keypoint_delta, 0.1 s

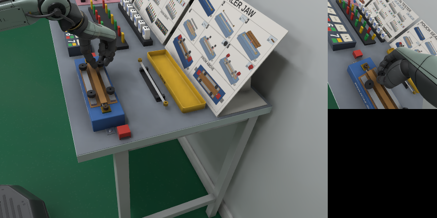R -174 485 731, 0 100 -1, 65 0 76, 15, tips 21 40 148, 31 73 149, 9 75 150, -14 51 68. Base. Camera 1361, 5 68 73, 100 -7 0

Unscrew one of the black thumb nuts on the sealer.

R503499499512500510484500493t498516495i499494498m500493497r500499500 B500500500
